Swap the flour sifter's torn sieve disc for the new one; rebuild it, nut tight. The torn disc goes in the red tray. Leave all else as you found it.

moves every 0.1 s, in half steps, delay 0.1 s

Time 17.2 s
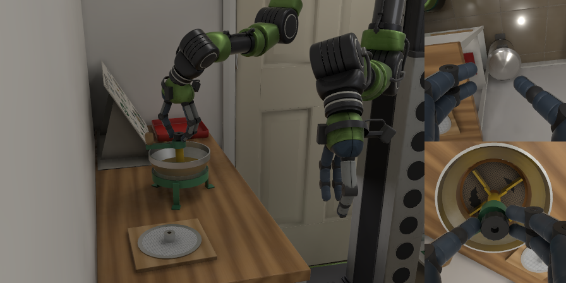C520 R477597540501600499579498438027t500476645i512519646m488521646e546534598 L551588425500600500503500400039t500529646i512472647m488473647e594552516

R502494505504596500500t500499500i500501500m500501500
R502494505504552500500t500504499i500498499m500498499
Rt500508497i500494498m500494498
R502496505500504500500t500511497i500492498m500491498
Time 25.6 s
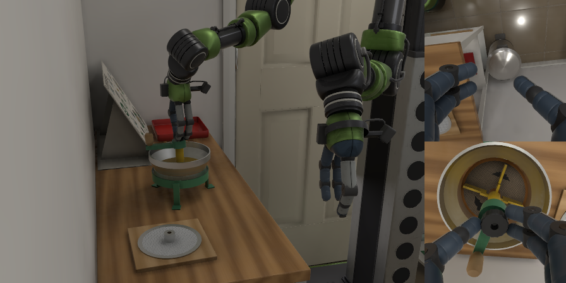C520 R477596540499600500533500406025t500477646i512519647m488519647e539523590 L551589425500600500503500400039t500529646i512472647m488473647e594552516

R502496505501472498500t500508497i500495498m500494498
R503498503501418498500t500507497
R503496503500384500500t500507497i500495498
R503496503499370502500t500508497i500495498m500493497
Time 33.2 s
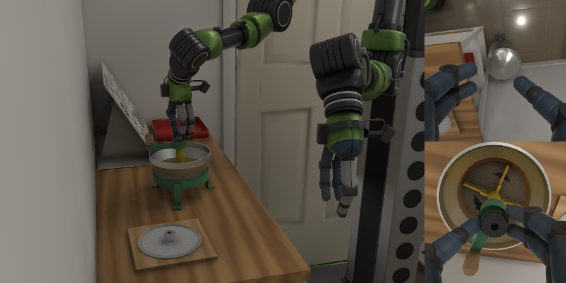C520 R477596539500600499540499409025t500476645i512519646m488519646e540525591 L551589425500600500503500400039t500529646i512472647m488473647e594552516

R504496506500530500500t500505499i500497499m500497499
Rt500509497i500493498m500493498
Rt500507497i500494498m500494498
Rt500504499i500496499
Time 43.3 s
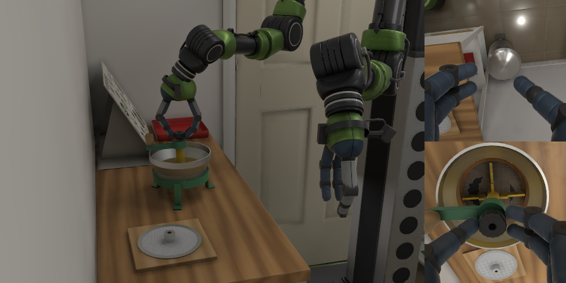C520 R478596540501600499600499492028t500474645i512519646m488520646e551540605 L551588425500600500503500400039t500529646i512472647m488473647e594552516

R499496502502634501500
R501496503502634501500t500503501i500499501m500498501
R501496503501634498500t500502501
R502496505502610501500t500502501
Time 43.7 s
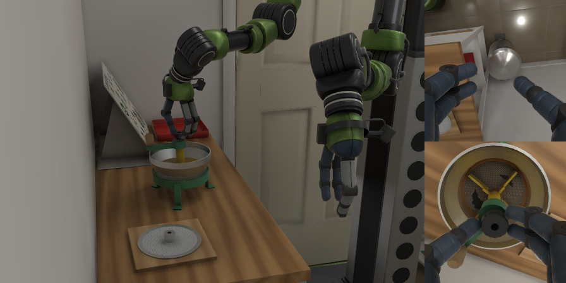C520 R477596539500600499565499424027t500475644i512519646m488520646e543529594 L551588425500600500503500400039t500529646i512472647m488473647e594552516

R502494505502568501500t500499500m500499500
R502496505t500504499i500497499m500496499
Rt500508498i500494498m500493498
Rt500509497i500493497m500492497
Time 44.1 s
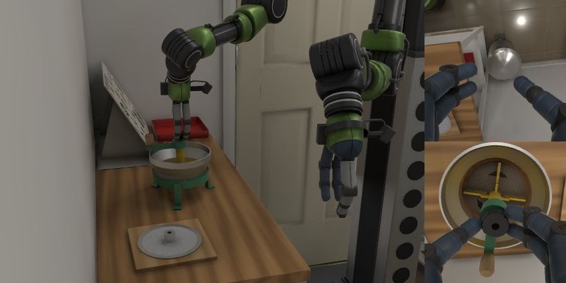C520 R477595539499600500522500402025t500477645i512519647m488519647e536518587 L551589425500600500503500400039t500529646i512472647m488473647e594552516

Rt500506498i500495498m500494497
R503496503498494499500i500495498
R501496503498458499500m500494498
R501498503498414499500
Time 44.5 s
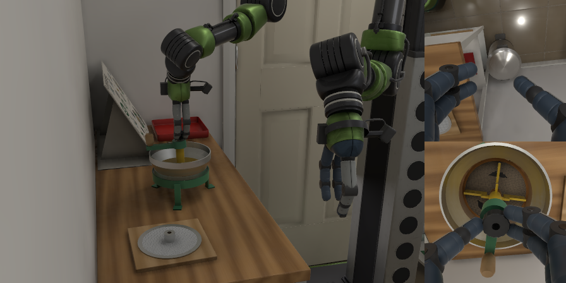C520 R477595540500600500522500402022t500479644i512517646m488518646e536518587 L551589425500600500503500400039t500529646i512472647m488473647e594552516

R503496503500382500500t500506498i500494498m500493498
R503496503499370502500
R503496503499368502500t500507498
R504498502499366502500t500509497i500493498m500492498
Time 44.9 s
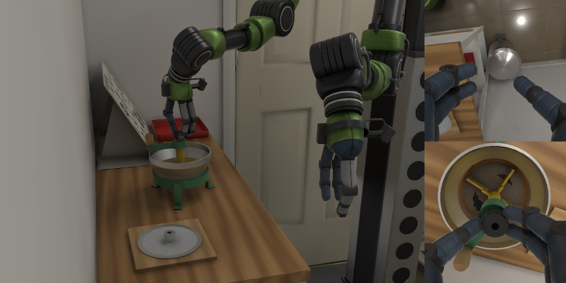C520 R477595540501600499571499430021t500478644i512517646m488518646e544530595 L551588426500600500503500400039t500529646i512472647m488473647e594552516

R504496502499366502500t500510497
R504496502497366503500t500511497i500493498m500491498
R504496502497366503500m500492497
R504498502497374503500t500509498i500495499m500494498
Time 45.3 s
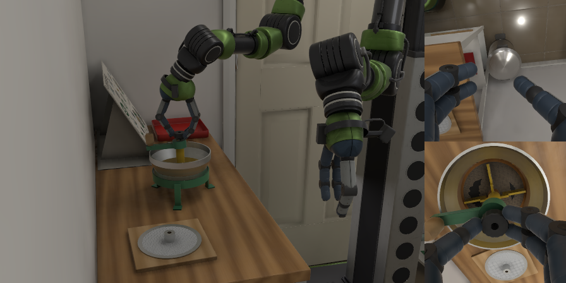C520 R477595540502600500600498500021t500478644i512516646m488517646e551540605 L551588425500600500503500400039t500529646i512472647m488473647e594552516

R502498501497410503500t500503499i500499499m500498499
R502498501497460501500t500500499i500501500m500501500
R504498502498528499500t500498500i500503500m500503500
R504498502499582497500t500497500i500503500m500504500
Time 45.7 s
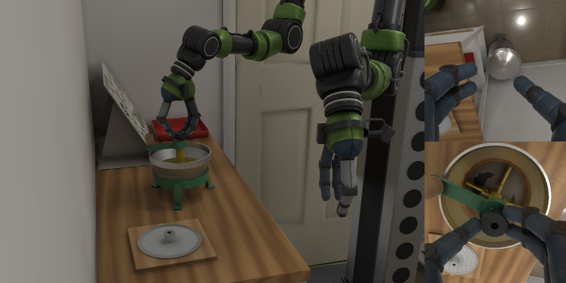C520 R477595540500600500584500554023t500477645i512517646m488518647e552544611 L551588426500600500503500400039t500529646i512472647m488473647e594552516

R504498502499616497500m500503500
R501498503500630500500
R499498502502632501500
R499498502502634501500
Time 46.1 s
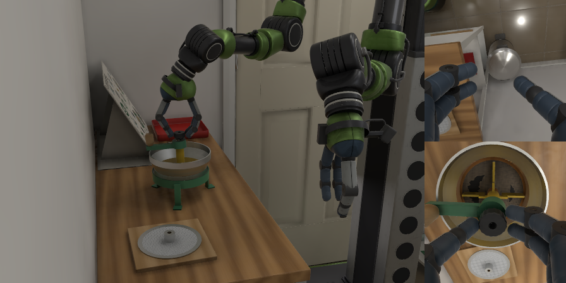C520 R478595540502600499600498502029t500474645i512520646m488521647e551541606 L551589425500600500503500400039t500529646i512472647m488473647e594552516

R499496502502634501500i500503500m500503500
R501496503502634501500t500503501i500498501m500497500
R501496503503634499500t500504501
R503496503503626499500
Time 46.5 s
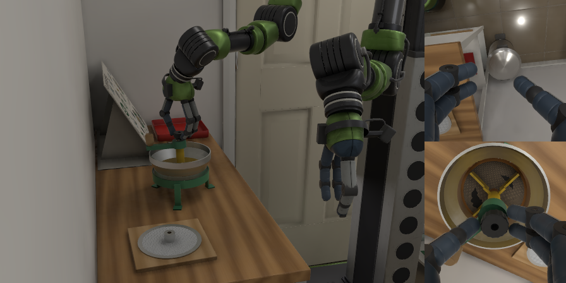C520 R477595539501600499572499431030t500475645i512521646m488522647e544531595 L551588425500600500503500400039t500529646i512472647m488473647e594552516

R502496505503590499500t500505500
R502496505503540499500t500504499i500497499m500498499
R503496503500472500500t500508497i500494498m500494498
R503496503498418499500t500510496i500492497m500491497
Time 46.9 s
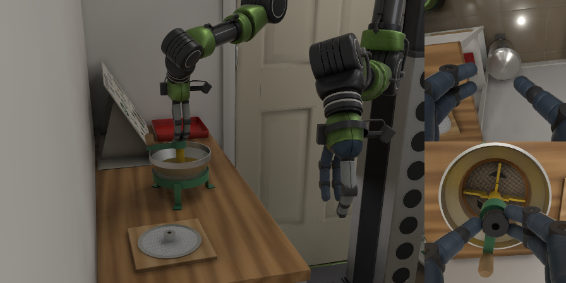C520 R477595539500600500523500403024t500478646i512518647m488519647e536518587 L551589425500600500503500400039t500529646i512472647m488473647e594552516

R503496503497384501500t500507497i500494498m500493498
R503496503499370502500t500509497i500494498
R503496503499366502500t500510496m500493497
R504496502499364502500t500511496i500493497m500492497
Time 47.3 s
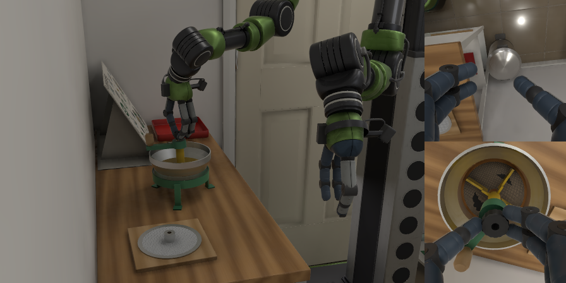C520 R477595539501600499570498429021t500478645i512516646m488518646e543530595 L551588426500600500503500400039t500529646i512472647m488473647e594552516

R504496502498364504500
R504496502498364504500
R503496503497364503500
R501496503497372503500t500509497i500495498m500494498
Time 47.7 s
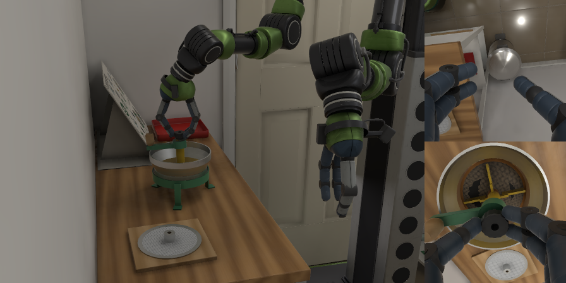C520 R477596539502600500600498499021t500478645i512516646m488517646e551540605 L551588425500600500503500400039t500529646i512472647m488473647e594552516

R501496503497410503500t500503499i500499499m500498499
R501496503497458503500t500499500i500501500m500501500
R503496503497526501500t500498500i500503500m500503500
R503496503498580499500t500497500i500504500m500504500
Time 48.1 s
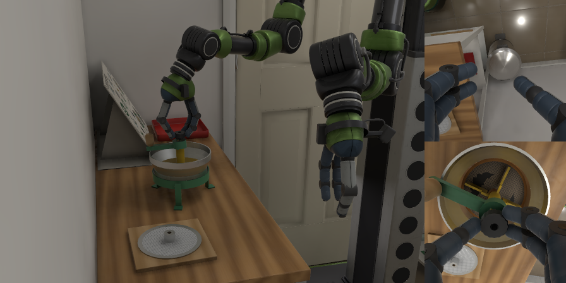C520 R477595539501600500585499553023t500477645i512516646m488517646e552543611 L551588425500600500503500400039t500529646i512472647m488473647e594552516

R502496501500616500500
R499498502500628500500
R500498500502632501500
R499498502502634501500
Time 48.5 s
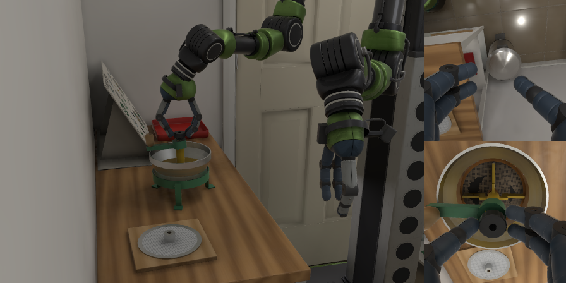C520 R478595540502600499600498502029t500474645i512520646m488521646e551541606 L551588425500600500503500400039t500529646i512472647m488473647e594552516

R499496502502634501500t500501500i500503500m500503500
R499496502502634501500t500503501i500498501m500497501
R501496503503634499500t500504501
R501496503503626499500t500504501
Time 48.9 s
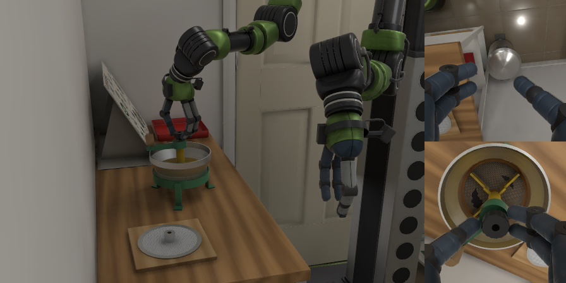C520 R477596539501600498572498431030t500475645i512521646m488522646e544531595 L551588425500600500503500400039t500529646i512472647m488473647e594552516

R502494505503590499500t500502500i500499500m500499500
R502494505503548499500t500506498i500497499m500496499
Rt500510496i500493498m500492497
R502496505500504500500t500513495i500490497m500489496
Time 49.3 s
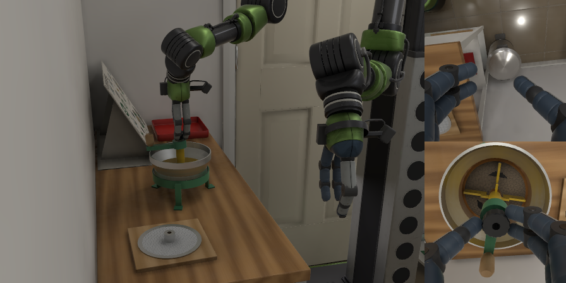C520 R477595539500600499523499403024t500478646i512519647m488520647e536518587 L551589425500600500503500400039t500529646i512472647m488473647e594552516

hold
Ri500490496m500489496
hold
R503496503500476500500
R501496503499434502500i500490497
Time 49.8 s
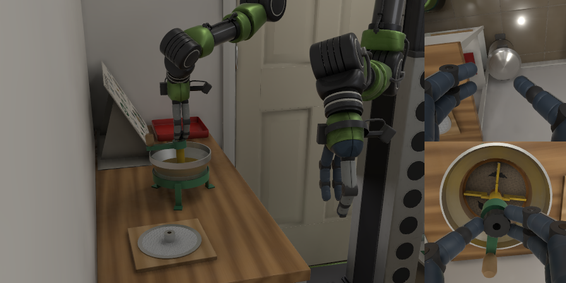C520 R477595539501600500521499402021t500480645i512518646m488519646e535517587 L551589425500600500503500400039t500529646i512472647m488473647e594552516

R502496501499396502500
R502496501499374502500
R502496501501368503500
R502496501501366503500
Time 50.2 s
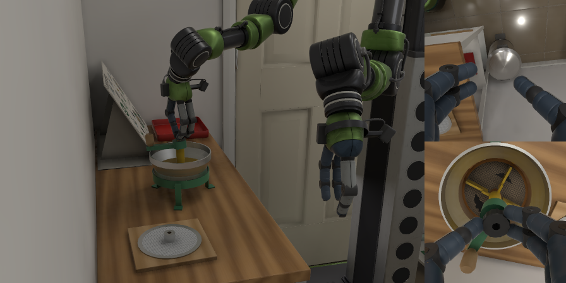C520 R477595539501600499564499423021t500480645i512517646m488518646e542528593 L551588426500600500503500400039t500529646i512472647m488473647e594552516

R504496502499366502500
R504496502499366502500
R504496502497366501500
R504496502497366501500
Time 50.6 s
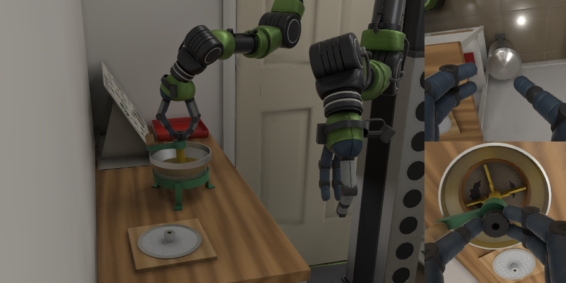C520 R477595539501600501600499490020t500479645i512517646m488518646e550539604 L551588425500600500503500400039t500529646i512472647m488473647e594552516

R504498502497390503500t500506499i500496499m500495499
R504498502497432503500t500501500i500501500m500501500
R504498502497496501500t500499500i500502500m500502500
R503500503499560497500t500498500i500503500m500503500
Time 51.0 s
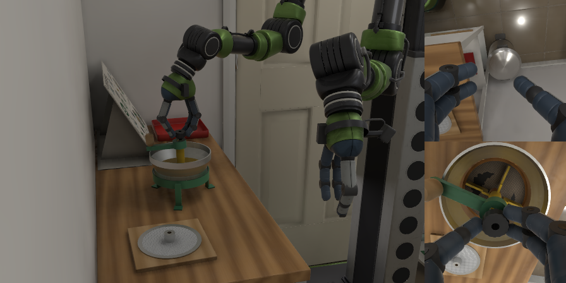C520 R477595539499600500585500553022t500479645i512517646m488518646e552543611 L551588426500600500503500400039t500529646i512472647m488473647e594552516

R503500503501606498500t500497500i500503500m500503500
R503498503500630500500i500502500
R501496503501614503500t500502500i500499500m500499500
R498496504501572503500t500508498i500495499m500495499
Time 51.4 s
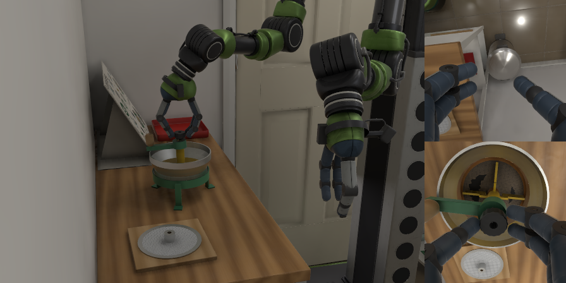C520 R478595539501600500599499510029t500475645i512521646m488521646e551541607 L551589425500600500503500400039t500529646i512472647m488473647e594552516

R500498504501508503500t500512497i500491498m500491498
R503498503500442500500t500513495i500490497m500490497
R505498504500394500500t500511496
R503498503500370500500t500512496
